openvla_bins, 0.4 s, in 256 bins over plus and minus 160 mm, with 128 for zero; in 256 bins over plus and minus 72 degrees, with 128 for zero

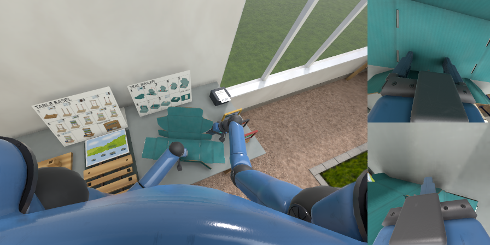R 167 77 948, -54 37 76, 84 31 45, 0. L -32 200 891, 1 31 95, 100 5 -3, 80. Base. Camera 887, 0 -51 -86

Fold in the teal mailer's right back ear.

112 173 102 135 128 127 0 128 128 128 128 128 128 217 128 128 128
